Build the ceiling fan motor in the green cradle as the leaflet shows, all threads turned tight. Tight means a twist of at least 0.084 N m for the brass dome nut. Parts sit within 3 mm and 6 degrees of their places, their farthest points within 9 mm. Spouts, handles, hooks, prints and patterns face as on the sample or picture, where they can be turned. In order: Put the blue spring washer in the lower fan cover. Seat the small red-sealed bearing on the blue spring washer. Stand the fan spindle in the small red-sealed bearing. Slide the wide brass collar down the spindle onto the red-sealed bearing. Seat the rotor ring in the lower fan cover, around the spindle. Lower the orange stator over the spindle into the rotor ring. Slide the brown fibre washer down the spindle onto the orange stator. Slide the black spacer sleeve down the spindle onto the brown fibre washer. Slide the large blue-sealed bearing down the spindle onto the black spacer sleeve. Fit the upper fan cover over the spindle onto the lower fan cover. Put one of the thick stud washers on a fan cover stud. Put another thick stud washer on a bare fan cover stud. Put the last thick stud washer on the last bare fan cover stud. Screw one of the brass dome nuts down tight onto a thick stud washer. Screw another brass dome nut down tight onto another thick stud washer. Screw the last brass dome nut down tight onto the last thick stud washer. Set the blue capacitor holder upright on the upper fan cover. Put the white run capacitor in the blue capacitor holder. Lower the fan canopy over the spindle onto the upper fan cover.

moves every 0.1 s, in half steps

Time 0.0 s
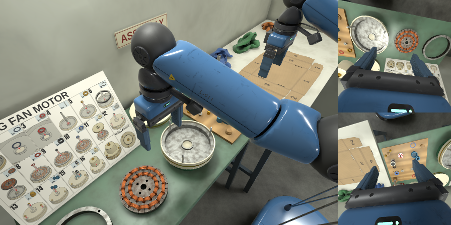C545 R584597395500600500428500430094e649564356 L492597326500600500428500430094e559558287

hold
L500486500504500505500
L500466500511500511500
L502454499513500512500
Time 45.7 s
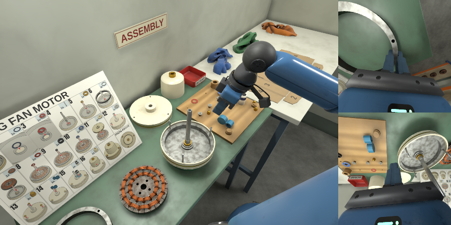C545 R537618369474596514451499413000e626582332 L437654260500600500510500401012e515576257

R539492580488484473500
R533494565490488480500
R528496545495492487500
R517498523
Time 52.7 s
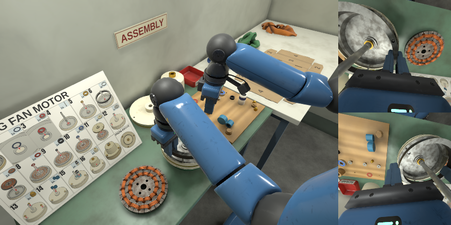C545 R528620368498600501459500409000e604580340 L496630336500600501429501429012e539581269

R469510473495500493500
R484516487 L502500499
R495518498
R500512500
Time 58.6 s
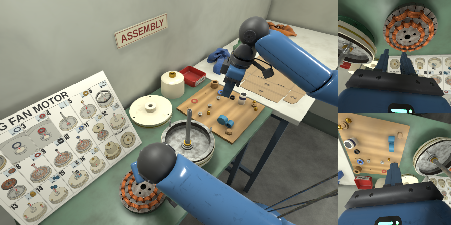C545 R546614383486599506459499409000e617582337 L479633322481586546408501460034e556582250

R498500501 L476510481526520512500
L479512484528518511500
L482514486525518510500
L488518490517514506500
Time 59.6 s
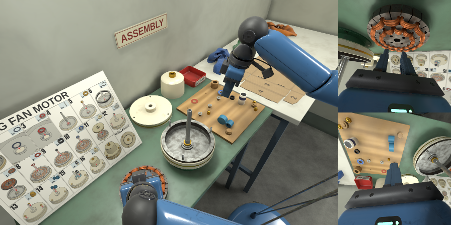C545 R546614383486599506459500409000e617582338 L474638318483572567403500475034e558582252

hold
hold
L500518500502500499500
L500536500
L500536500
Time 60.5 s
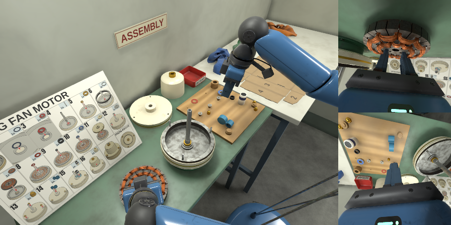C545 R546614383486599506459500409000e617582338 L474645318483571568403500475034e556582253

hold
hold
L500502500
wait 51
L500484500
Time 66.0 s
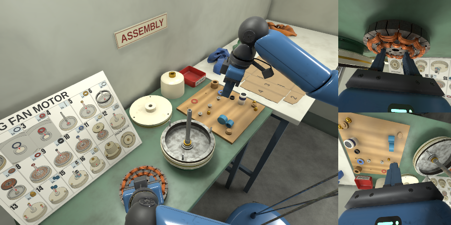C545 R546614383486599506459500409000e617582338 L474645318483571568403500475048e557582253

L501464502
L503434507502496499500
L507408512503492503500
L519400516503490503500
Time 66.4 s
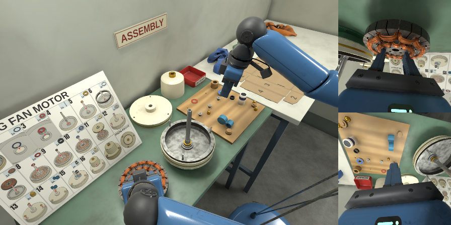C545 R545614383486599506459500409000e616582338 L475636320482573566404501473048e560581251

L522400519505490502500
L523402521506488504500
L522402524506488504500
L524404525505488502500
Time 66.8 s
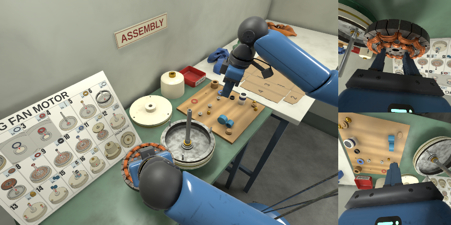C545 R545614383486599506459500409000e617582338 L480620323476572565406500465048e565580247

L527404526506488504500
L530406527508488503500
L533408530508488503500
L535412532506490504500
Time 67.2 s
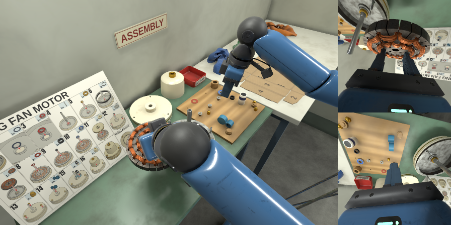C545 R545614383486599506459500409000e617582338 L486600330468570563411500455048e564580242

L538416533506492504500
L539428535505492502500
L539442535503494501500
L545458541503494501500
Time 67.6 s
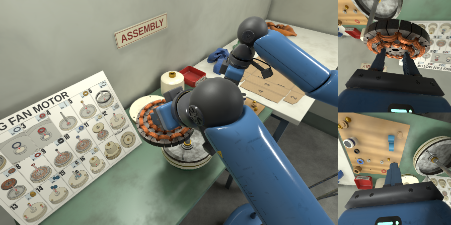C545 R545614383486599506459500409000e617582338 L494588338463570561414500449048e557581242

L553468549501492502500
L558478551500492500500
L554482548499494498500
L544488537499496498500
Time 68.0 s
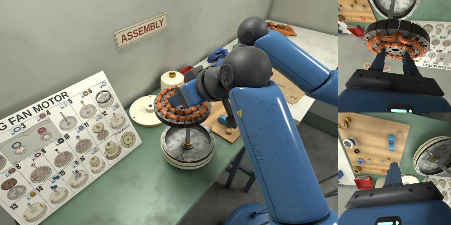C545 R545614383486599506459500409000e617582338 L505585349460572557418500443048e550582249

L531492525
L518502508501498502500
L507506497
hold
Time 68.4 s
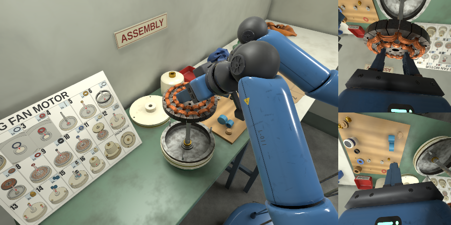C545 R545614383486599506459499409000e617582338 L509587353459572556419500441048e549582251

hold
hold
hold
hold
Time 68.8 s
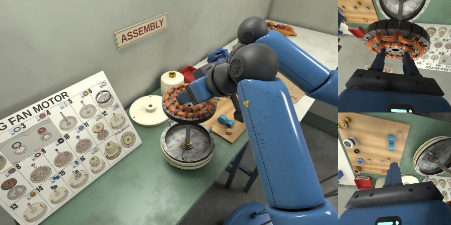C545 R545614383486599506459500409000e617582338 L509587353459572556419500441048e549582250

hold
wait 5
L505490496
hold
hold
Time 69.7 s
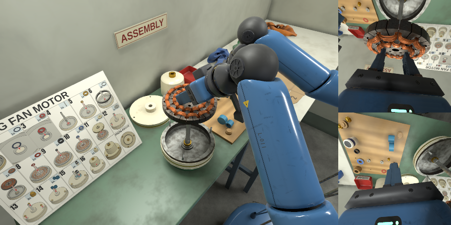C545 R545614383486599506459500409000e617582338 L509588353459572556419500442048e549582250

hold
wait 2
L505500496502500499500
L507512495
L506514493503502501500
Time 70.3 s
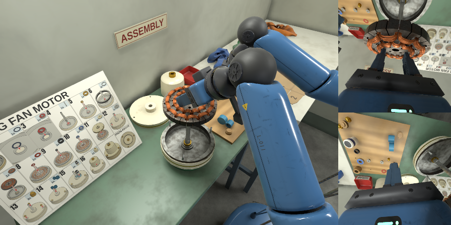C545 R545614383486599506459500409000e617582338 L509590353460572556419500442048e550582249

L507508495
L504504494
L505500496
hold
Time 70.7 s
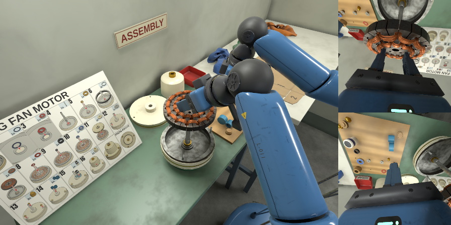C545 R545614383486599506459500409000e617582338 L510594352460572557418500442048e550582247

hold
hold
hold
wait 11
R489508517504502505500 L503506497
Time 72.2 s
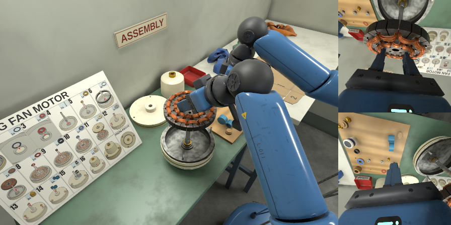C545 R545615384486599506459500409000e617582338 L510594353460572557418501442048e550582247

R474518540507502512540 L500526496501498502500
R463528555510504522540 L500542496
R458536565513504529540 L503548497
R456542570516504532540 L504560494
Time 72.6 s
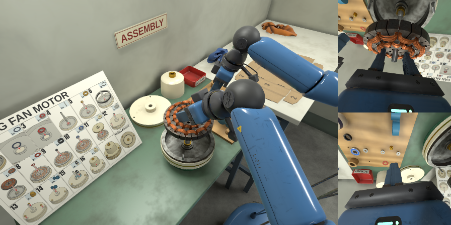C545 R536622397469594514456500410006e616582339 L509607353459572557419500442048e551581244

R454546571517506534540 L504566494
R455548568517506534531 L504564494
R456548566519506533500 L504556494
R459548562518506532500 L504540494
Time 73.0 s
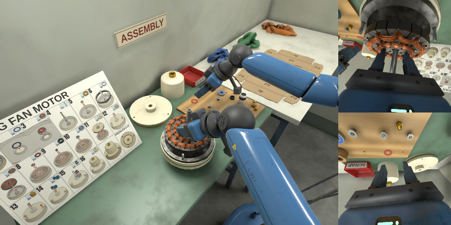C545 R526633412449581527453500412044e615581341 L509623353459572557419500442048e551581242

R465546554518504530500 L504524494
R479538536512502521500 L505512496
R494528517506502511500 L505510496
R501516504 L505510496
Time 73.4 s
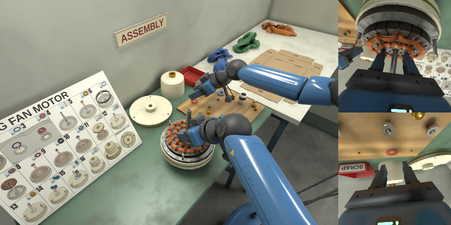C545 R521642419440572534451500413044e612581344 L509628353459572556419500442048e551581241

L505512496
R501498497 L503510497
L503504497
L503502497
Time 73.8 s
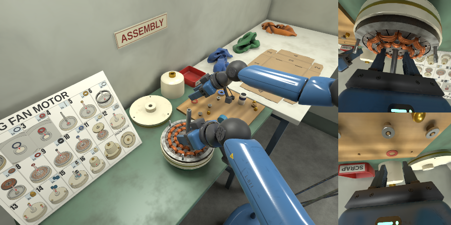C545 R522642419440572534451500413044e612581344 L509631353459571557419500442048e551581242

hold
hold
hold
hold
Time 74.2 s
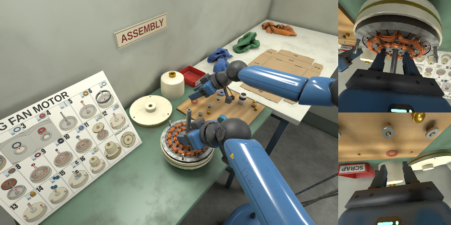C545 R522642419440572534451500413044e612581344 L509631353459571557419500442048e551581242

hold
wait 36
R500502500501500502500 L503502497500500500486
R500516500
R503532501
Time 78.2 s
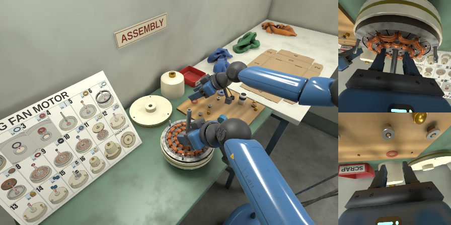C545 R521642419439572534451500413044e612581344 L509631353459571557419500442048e551581242

R503532501
R502524499
R501512497
R500504500500500500460 L500498496
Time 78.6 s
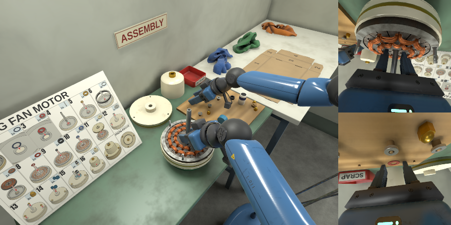C545 R522649419439572534451500413044e611581345 L510631352459571557419500442034e551581241

R500502500500500500460 L508484486
R500502500500500500460 L516468475
L520456463497500499500
L516450451494504496500
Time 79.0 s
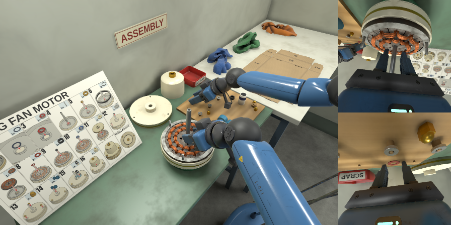C545 R522649419439571534451500413032e611581345 L513625347459572556419500442034e552580236

R500502500500500500468 L491462437488508492500
L465476425481512488500
L448484424477516485500
L436486428477516485500
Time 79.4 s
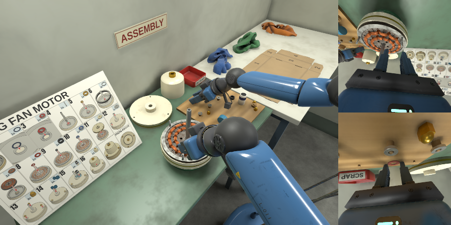C545 R522649419439571534451500413030e611581345 L507618331471582550414500449034e561578232

L427488436476514488500
L420488440477512490500
L416490442477512490500
L414490441477512490500
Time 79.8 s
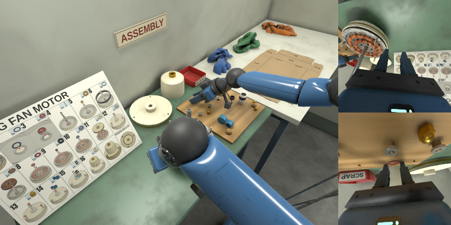C545 R522649419439571534451500413030e611581345 L490615318483591538409501459034e560581246

L414492441476512492500
L415494440474512493500
L415494440474514493500
L419494445476514492500
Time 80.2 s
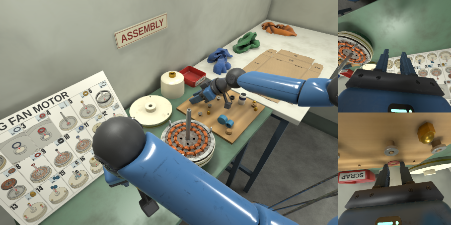C545 R522649419439571534451500413030e611581345 L472614305492597523405500468034e545582258

L434496454483508494500
L455498466490504497500
L478498481494502500500
hold
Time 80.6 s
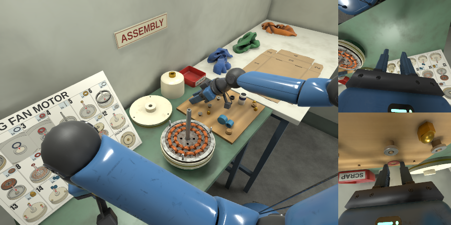C545 R522649419439571534451500413030e611581345 L462613297496599515404501473034e535581261

hold
hold
hold
L498500501
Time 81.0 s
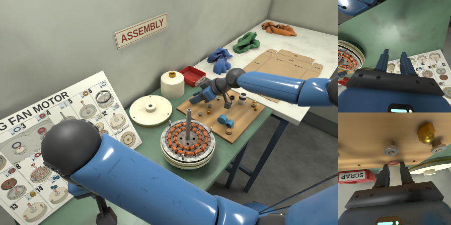C545 R522649419439571534451500413030e611581345 L462613297496599514404500473034e535581261

R499492498
R498478494
R494458483
R490440461
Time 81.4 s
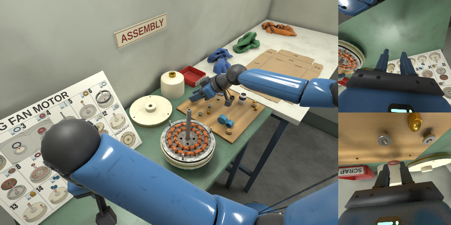C545 R521642416439572534451500413030e613581343 L462613297496599514404500473034e534581261

R487428443500502500500
R484424435
R483424432500502500500
R483424432500504500500
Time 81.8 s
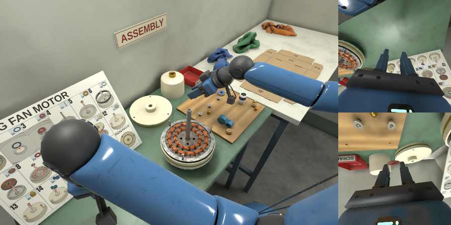C545 R518626401440572536449500414030e619582336 L462613297496599514404500473034e534581261

R483426432501504502500
R480426431499504503500
R481428428498504501500
R483428427500504500500
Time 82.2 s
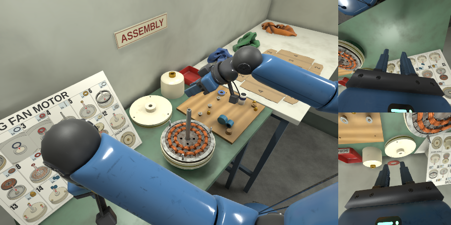C545 R514609386441571538446500416030e621582334 L462613297496599514404500473034e534581261

R483430425
R482430423500502500500
R483438421
R485448414500502500500
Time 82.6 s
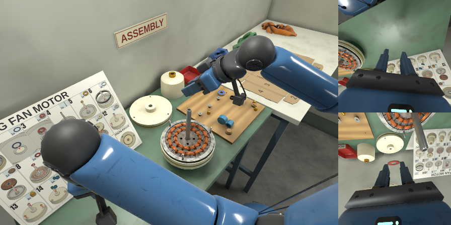C545 R510595368442571539444500417030e619582334 L462613297496599514404500473034e534581261

R487464413
R491484418
R494504438498500501500
R497516469
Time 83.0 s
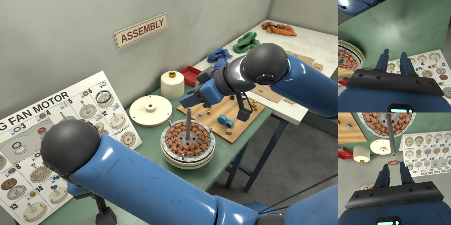C545 R509592353442571540443500418030e616582333 L462613297496599514404500473034e534581261

R499518492
R500510500
hold
hold
hold
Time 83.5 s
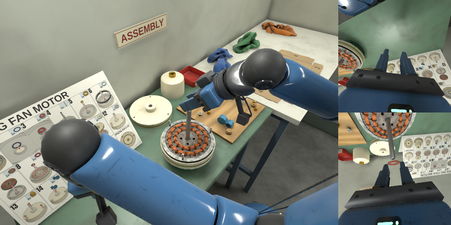C545 R509594352442571539444500417030e617582333 L462613297496599514404500473034e534581261

hold
R502508499
R502518499
R502520499501500497500
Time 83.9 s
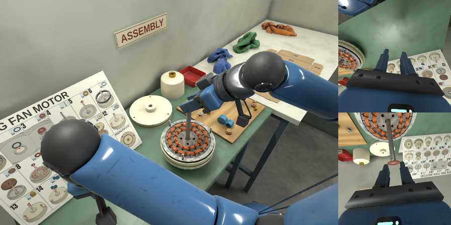C545 R509596352442571539444500417030e618582333 L462613297496599514404500473034e534581261

R500514500
R499506498500500500500
R500502500
hold
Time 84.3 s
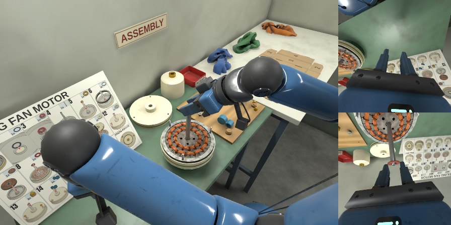C545 R509598352442571540444500417030e618582333 L462613297496599514404500473034e534581261

hold
R502520499
R502540499
R500556500499500503500
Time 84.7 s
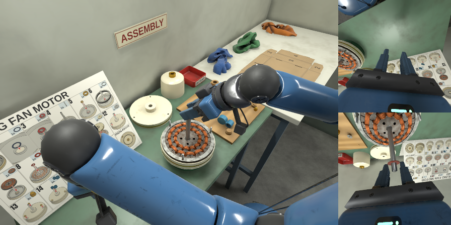C545 R509604352442571540444500417030e620582333 L462613297496599514404500473034e534581261

R500568500
R502578499
R502582499
R502578499
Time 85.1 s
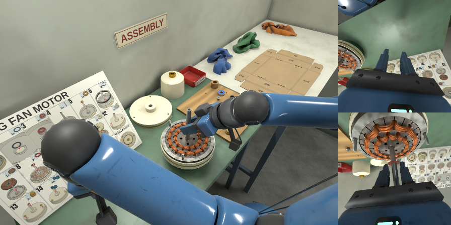C545 R509622352442571539443499418030e623582333 L462613297496599514404500473034e534581261

R500568500
R500548500
R500528500
R502512499
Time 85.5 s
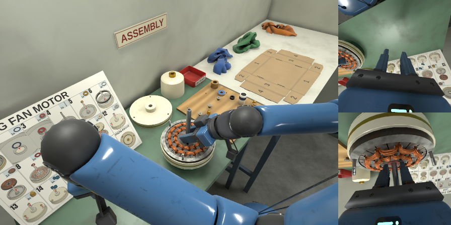C545 R509631352442571539444499417030e623582333 L462613297496599514404500473034e534581261

hold
hold
hold
R500502500500500500510
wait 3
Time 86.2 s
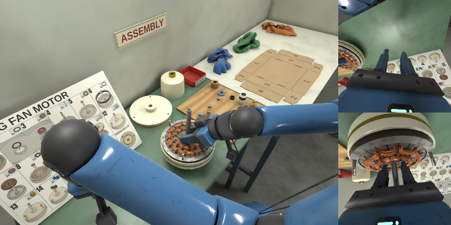C545 R509631352441571539444499417040e623582333 L462613297496599514404500473034e534581261

hold
hold
R509492495
R524474485
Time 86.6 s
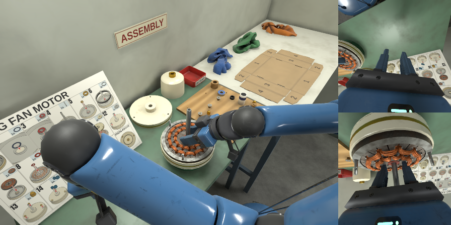C545 R510630351442571539444500417040e623582333 L462613297496599514404500473034e534581261

R535456478
R540450474
R543460488500490500488
R546474515499478498500
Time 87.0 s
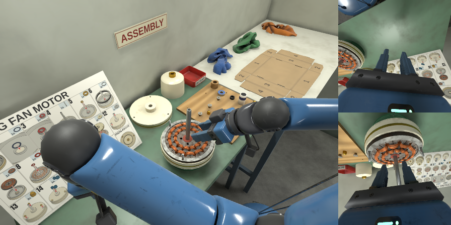C545 R520621348440571536448499414038e633582334 L462613297496599514404500473034e534581261

R547486540499468498500
R544494550500464500500
R542498555500462500500
R539502558502462499500
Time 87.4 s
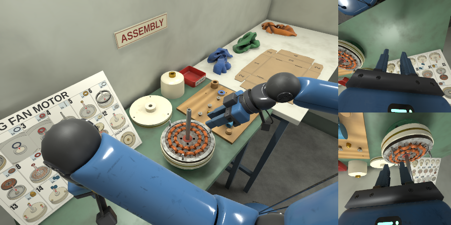C545 R529620359433572518473499404028e645579328 L462613297496599514404500473034e534581261

R536504561502464499500
R532508567502464499500
R530512574500462500500
R529516583500462500500
